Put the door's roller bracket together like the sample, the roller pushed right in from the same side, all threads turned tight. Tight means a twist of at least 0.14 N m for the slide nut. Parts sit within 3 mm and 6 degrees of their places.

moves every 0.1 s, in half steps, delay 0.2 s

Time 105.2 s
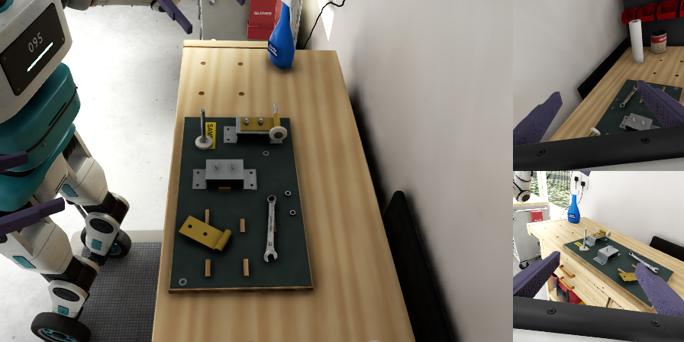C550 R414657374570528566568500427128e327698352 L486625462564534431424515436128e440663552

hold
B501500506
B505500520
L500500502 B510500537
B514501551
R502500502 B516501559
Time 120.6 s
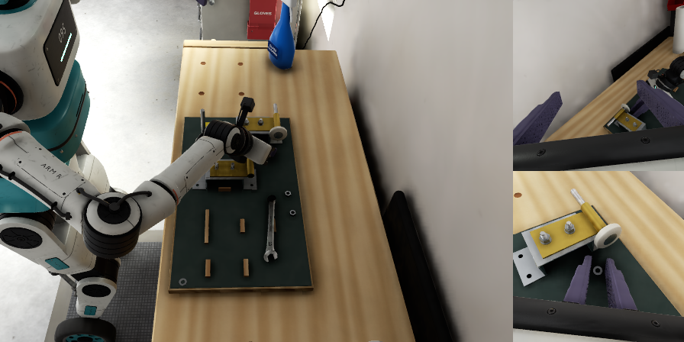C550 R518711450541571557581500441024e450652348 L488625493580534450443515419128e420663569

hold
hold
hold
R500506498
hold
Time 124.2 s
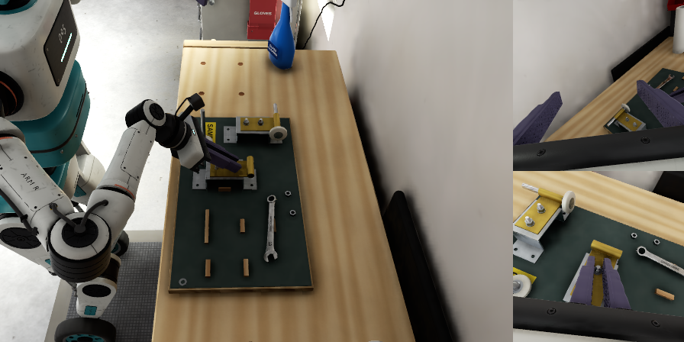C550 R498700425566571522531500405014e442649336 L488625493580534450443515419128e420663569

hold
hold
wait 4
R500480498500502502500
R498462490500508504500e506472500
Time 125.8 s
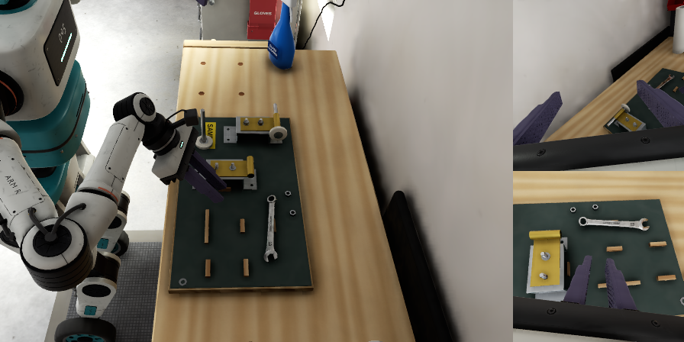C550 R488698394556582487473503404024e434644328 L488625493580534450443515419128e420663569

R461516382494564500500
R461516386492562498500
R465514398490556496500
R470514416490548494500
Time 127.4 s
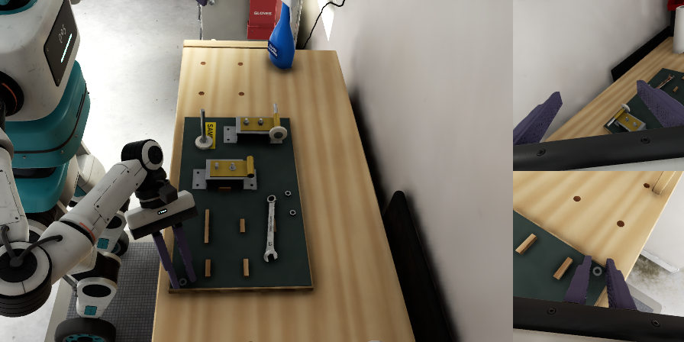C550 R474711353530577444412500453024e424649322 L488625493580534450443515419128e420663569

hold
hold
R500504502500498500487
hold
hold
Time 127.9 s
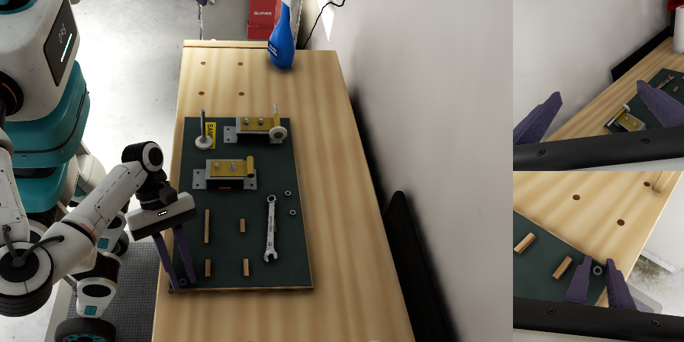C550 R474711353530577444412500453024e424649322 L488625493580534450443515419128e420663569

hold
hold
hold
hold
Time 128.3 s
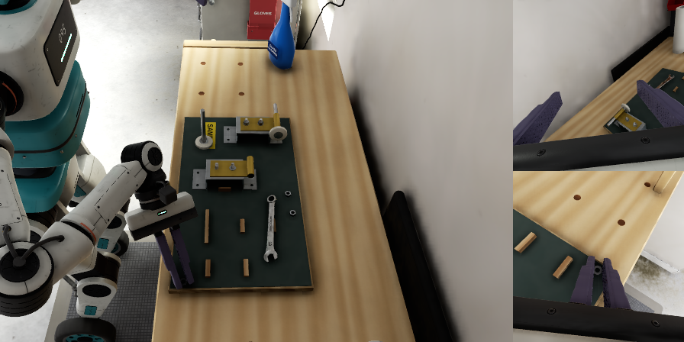C550 R474711353531577444412500452014e424649322 L488625493580534450443515419128e420663569

hold
R500484500
R502462508502494502500e500478496
R510456544506472506500
R518464582510452512500
R523472606510440512500
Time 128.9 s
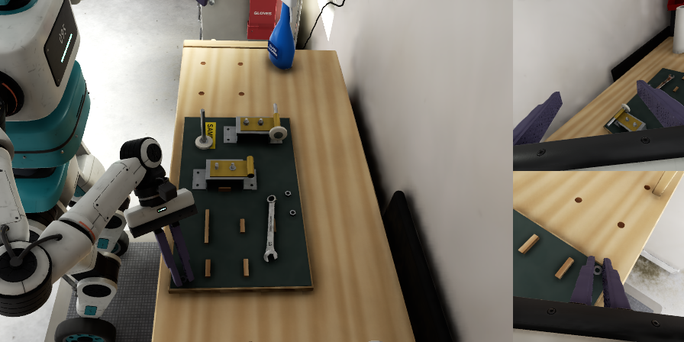C550 R475706355532578446415500448014e425646322 L488625493580534450443515419128e420663569

R525480616508436510500
R525482618508434506500
R523482620506434502500e532492520
R523482620506434498500e532492526
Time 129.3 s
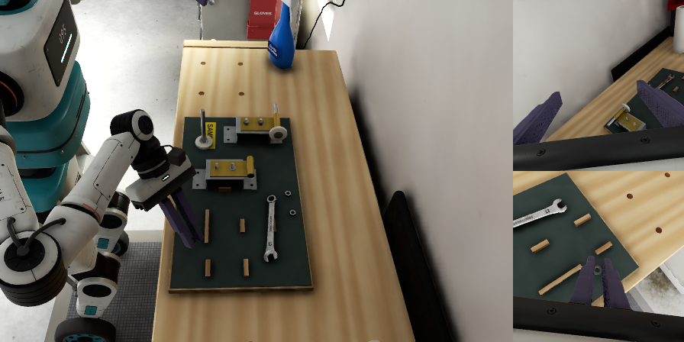C550 R480701378545584469446498416014e432645327 L488625493580534450443515419128e420663569

R523482620504434494500e530494524
R523480618504436490500
R521480614502438488500
R519484598500446486500
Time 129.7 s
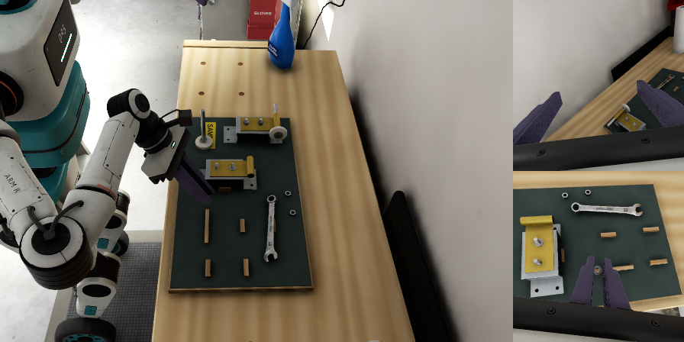C550 R485696404555583497493501400014e439644333 L488625493580534450443515419128e420663569

R516490576500458488500
R508502544502474492500
R502512518502486496500
R500512504
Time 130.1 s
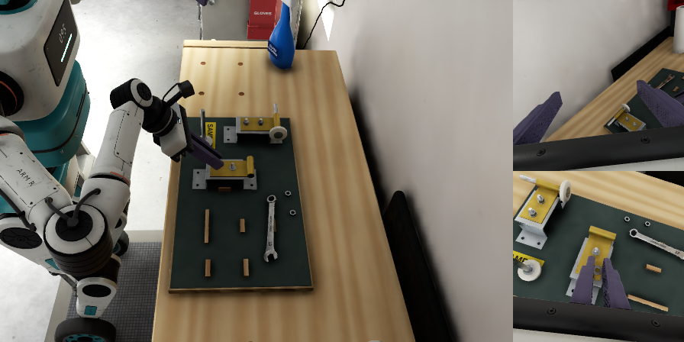C550 R489694424559578518530499405014e443645337 L488625493580534450443515419128e420663569

hold
hold
hold
R500500498
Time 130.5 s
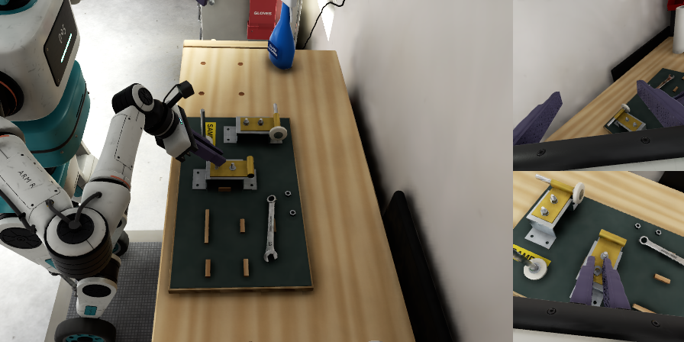C550 R489695425560578521533500406014e442646336 L488625493580534450443515419128e420663569

R500500498
R500502498
R500504498
R500506500
R500508500
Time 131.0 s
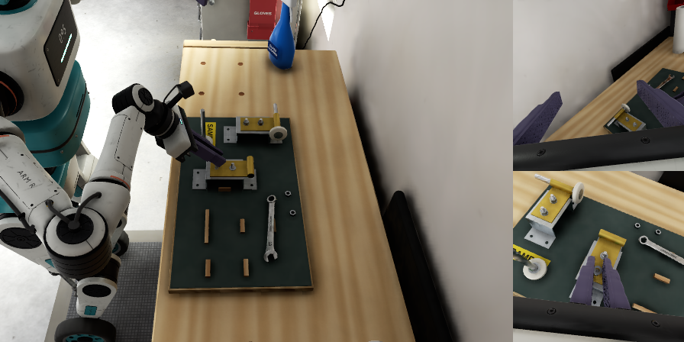C550 R489696425560578521533500406014e442646336 L488625493580534450443515419128e420663569

R500512500
R500514500
R500514500
R500514500e498502496
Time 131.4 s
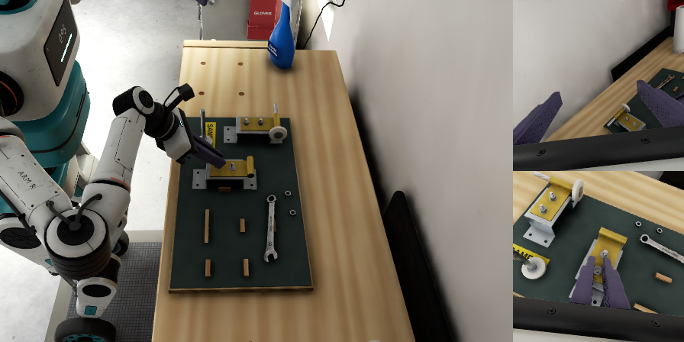C550 R489698425559578521533500406014e442647336 L488625493580534450443515419128e420663569

R500512500e498502496
R500506500
hold
R500502500
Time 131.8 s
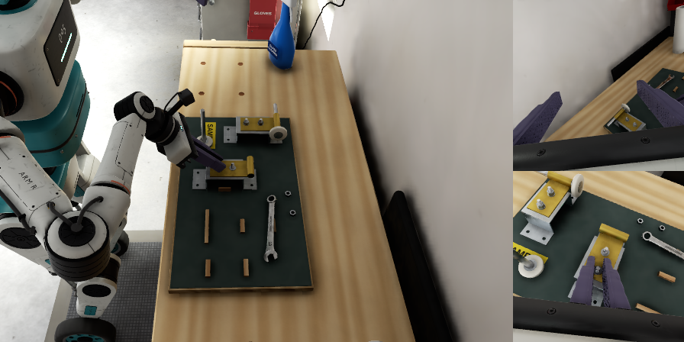C550 R489700425560578521533500406014e442648336 L488625493580534450443515419128e420663569

hold
hold
hold
hold
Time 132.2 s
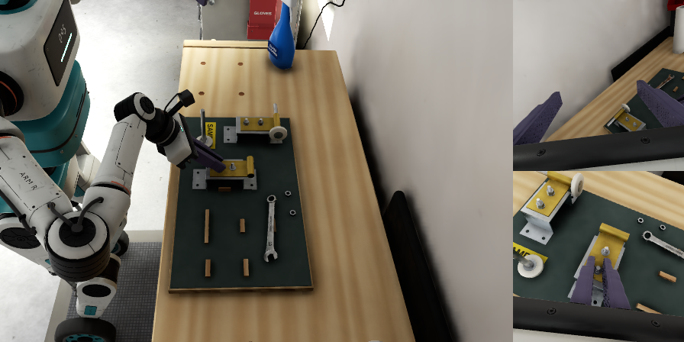C550 R489701425560578521533500406014e442648336 L488625493580534450443515419128e420663569

R500500500500500500510
hold
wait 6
R500478500498498500500
R504460496494494502500
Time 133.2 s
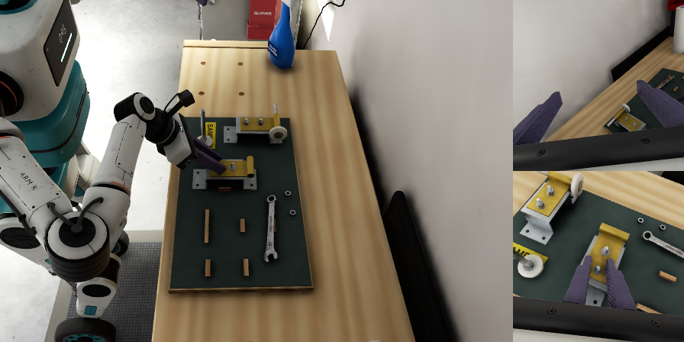C550 R489701425560578521533500406024e442648336 L488625493580534450443515419128e420663569

R530462482478476508500
R560474466462456516500
R580494456456442522500
R588512452456436524500
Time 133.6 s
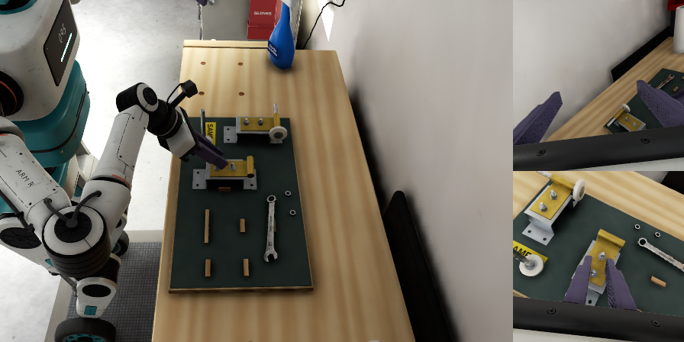C550 R493694422554582518545490411024e443641336 L488625493580534450443515419128e420663569

R590520451460432524500
R588520448464432524500
R582518452472436522500
R576516456476442522500
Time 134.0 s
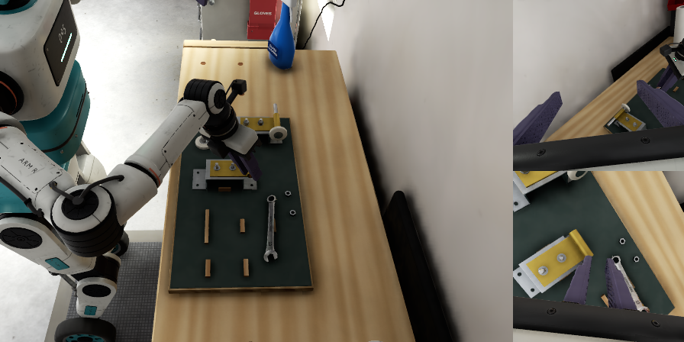C550 R512696412530595511583480448024e450636345 L488625493580534450443515419128e420663569

R564520460480448520500
R552532468484452518500
R540542474488454518500
R524540484492466514500
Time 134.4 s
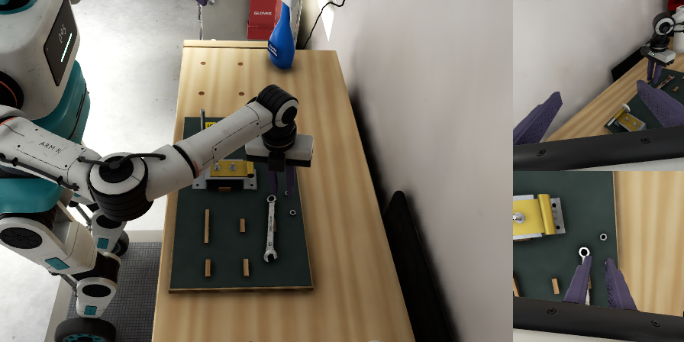C550 R528700403510599504599491490024e459636362 L488625493580534451443515419128e420662569

R508534492494480506500
R502520496496492502500
R500508496498498500500
hold
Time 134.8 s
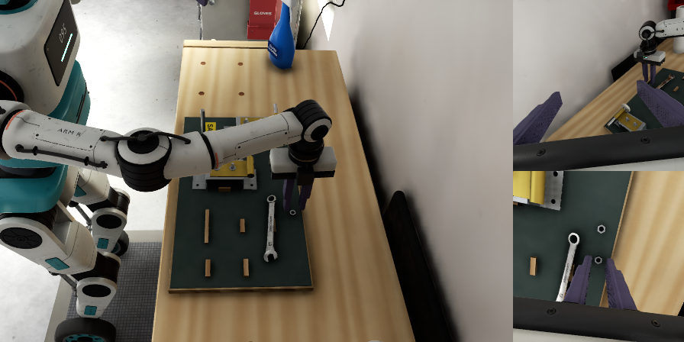C550 R532708400500600501599500512024e462639372 L488625493580534450443515419128e420663569

hold
R502514500
R502528500498500500500
R500526500
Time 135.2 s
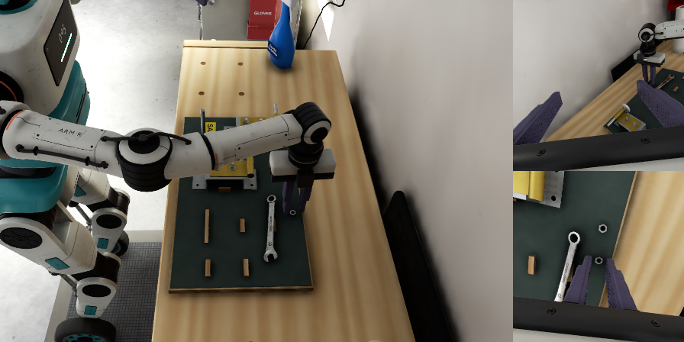C550 R532708400500600500599500512024e462640372 L488625493580534450443515419128e420663569

R500514500
hold
hold
hold
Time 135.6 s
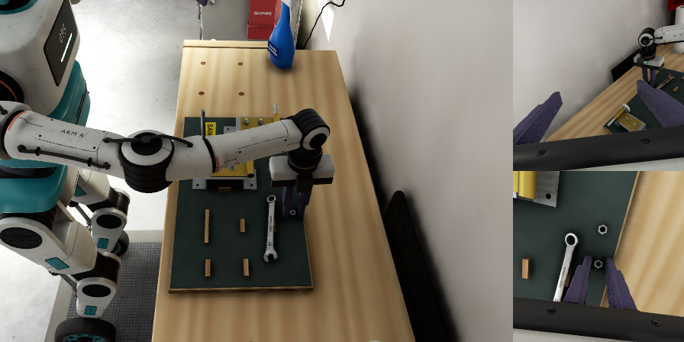C550 R532713400500600499599500512024e462641373 L488625493580534450443515419128e420663569

R500500502500500500485
hold
R500500500
hold
hold
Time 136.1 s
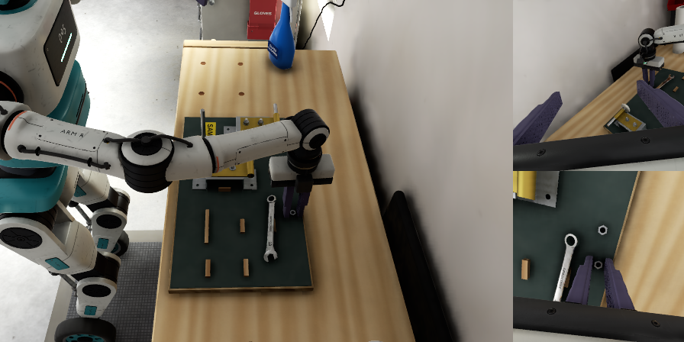C550 R532713400500600499599500513012e462641373 L488625493580534450443515419128e420663569

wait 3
R500480500500494500500
R496460502500484500500
R486450510500456500500
R474454520500430500500
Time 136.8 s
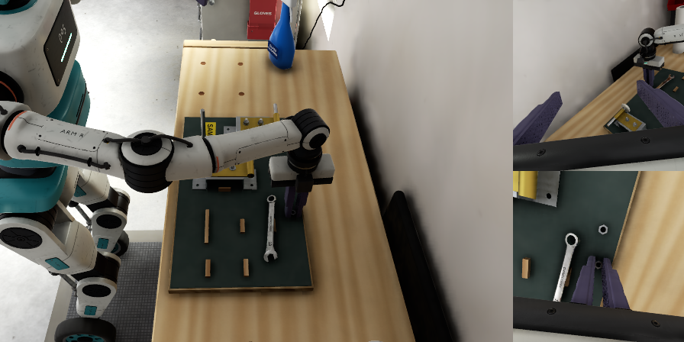C550 R532710400500600499599500516012e462639372 L488625493580534450443515419128e420663569

R460464528500416502500
R448476534500412502500
R444482536500412502500
R446482536500412502500
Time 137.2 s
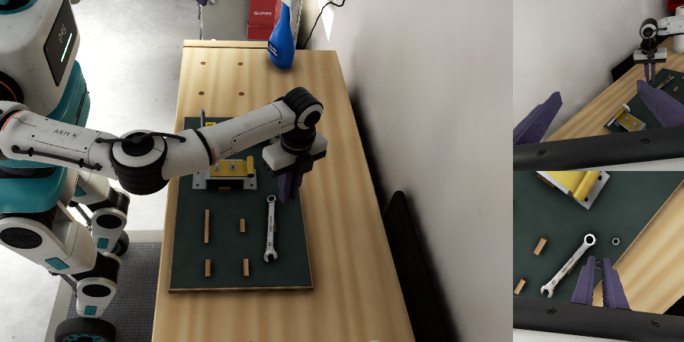C550 R525701405501600499577500564012e460636365 L488625493580534450443515419128e420663569

R446482538500412502500
R446484538500410502500
R446484536500410502500
R444484536500412502500e496488492
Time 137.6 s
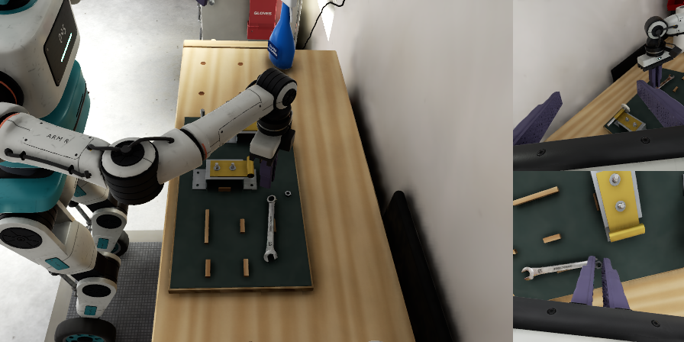C550 R513697413501600499520500598012e458634361 L488625493580534450443515419128e420663569

R446484538500412502500e498484498
R450486536500414502500e500490502
R460502528500428502500
R472516518500444502500
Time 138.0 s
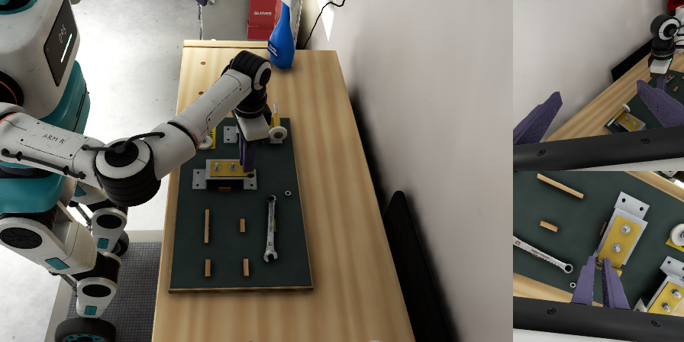C550 R501694421501600500454501589012e458632360 L488625493580534450443515419128e420663569

R486520508500464500500
R496516502500482500500
R500510500
R502504500500498500500
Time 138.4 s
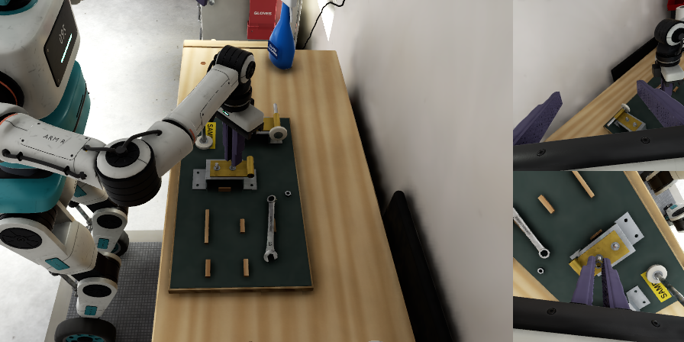C550 R496697424500600500425501566012e458634360 L488625493580534450443515419128e421663569

hold
hold
R498500500
hold
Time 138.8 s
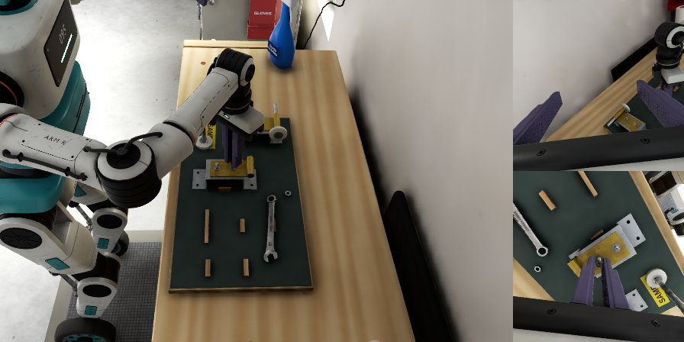C550 R496697424500600500424500565012e458634360 L488625493580534450443515419128e421663569

hold
R500502500
R500506500
R500510500
R500510500
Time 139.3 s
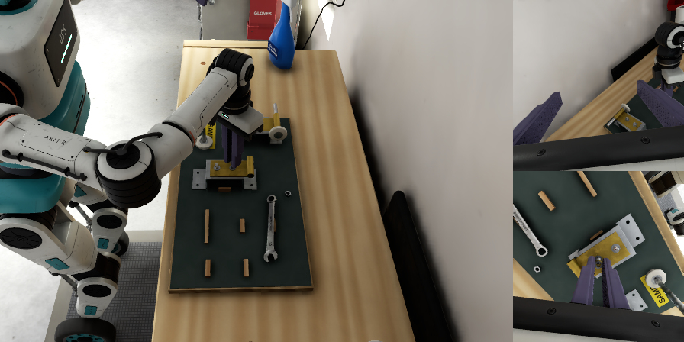C550 R496698424500600500424501565012e458634360 L488625493580534450443515419128e421663569

R500510500
R500510500
R500510500
R500506500
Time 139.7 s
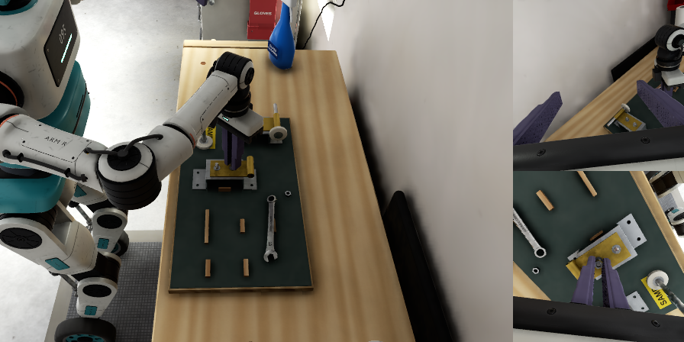C550 R496700424500600500424500565012e458635360 L488625493580534450443515419128e421663569

R500504500502508500500
R500504500502546500500
R500504500500586500500
R500504500500606500500
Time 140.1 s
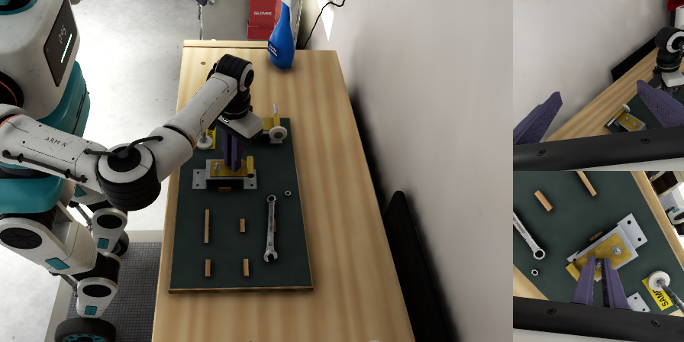C550 R496701424500600500428500570012e458636359 L488625493580534450443515419128e420663569

R500504500500610500500
R500504500500612500500
R500504500500612500500
R500504500500610500500
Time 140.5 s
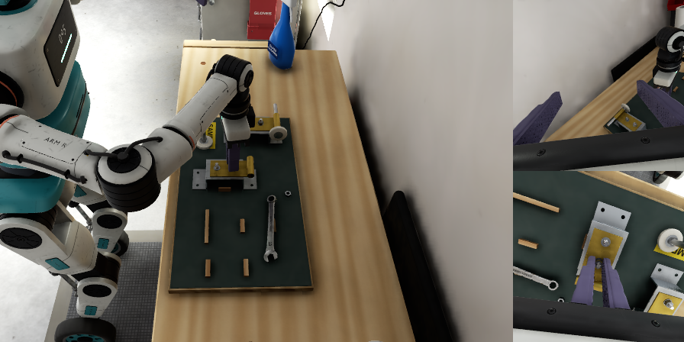C550 R496701424500600500498500600012e458636359 L488625493580534450443515419128e420663569

R500504500500610500500
R500504500502612500500e500494500
R500504500502612500500
R500504500500610500500
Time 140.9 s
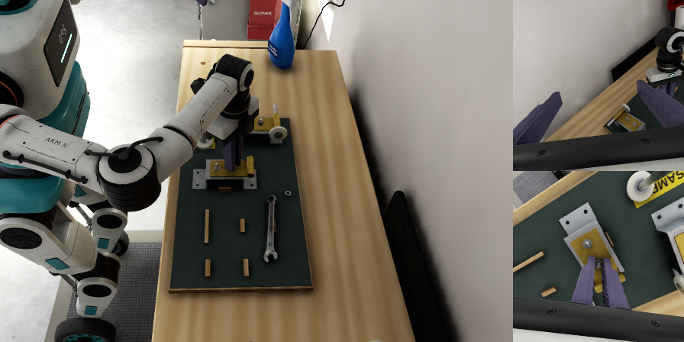C550 R496701424500600500573500569012e458635360 L488625493580534450443515419128e421663569

R500504500500610500500
R500504500500610500500
R500504500500610500500
R500504500500612500500
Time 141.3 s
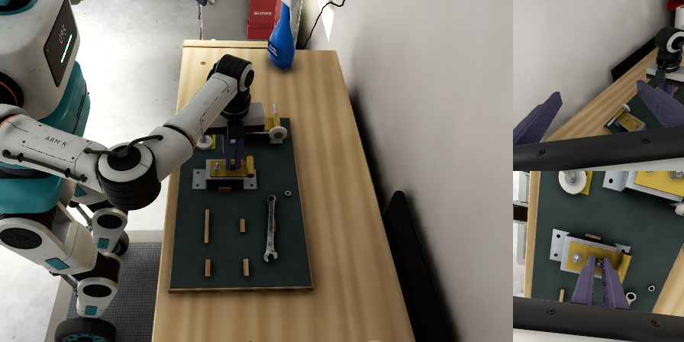C550 R496701424500600500600500493012e458635360 L488625493580534450443515419128e421663569

R500504500500612500500
R500504500500610500500
R500504500500610500500
R500504500500612500500
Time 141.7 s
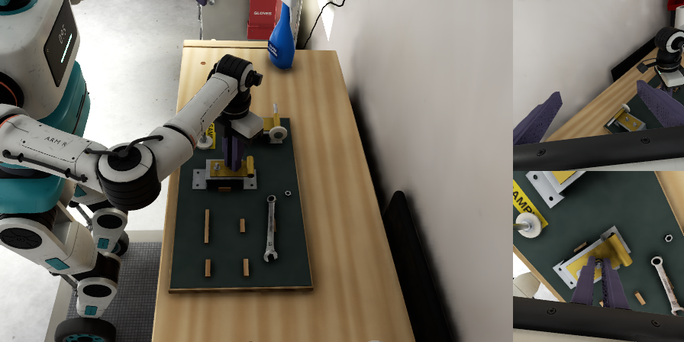C550 R496701424500600500562500422012e458635360 L488625493580534450443515419128e421663569

R498504500500612500500
R498504500500610500500e498496496
R498504500500610500500
R500504500500610500500
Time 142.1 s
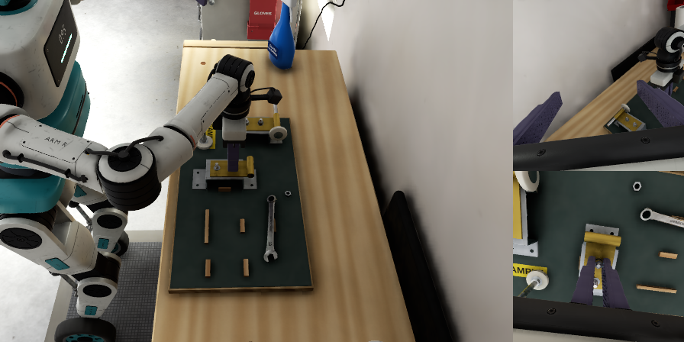C550 R496701424500600500484500401012e458635360 L488625493580534450443515419128e420663569

R500504500500610500500
R500504500500610500500
R500502500500610500500
R500502500500612500500
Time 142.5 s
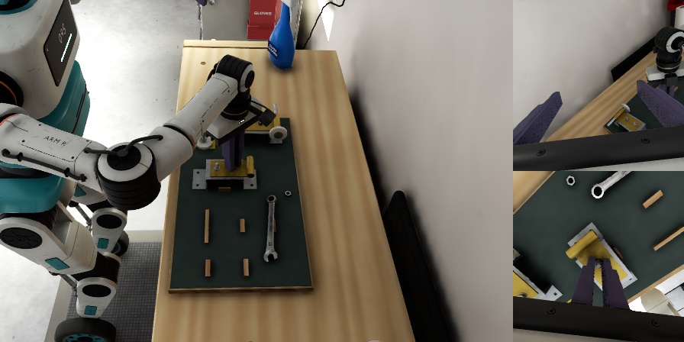C550 R496701424500600500417500445012e458635360 L488625493580534450443515419128e420663569

R500502500500604500500e500496500
R500502500500564500500
R500502500500522500500
hold
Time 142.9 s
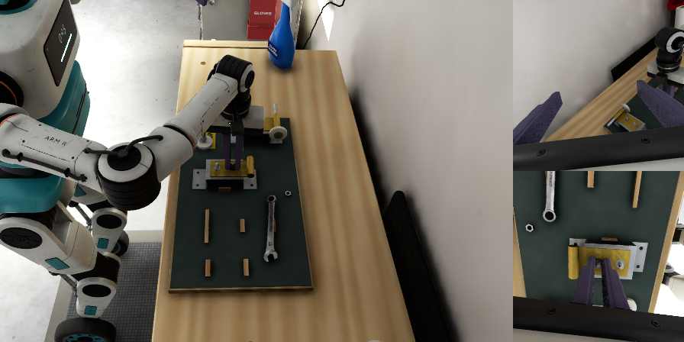C550 R496701424500600500402500518012e458634360 L488625493580534450443515419128e420662569

hold
R500502500500500500510
R500502500500500500508
hold
hold
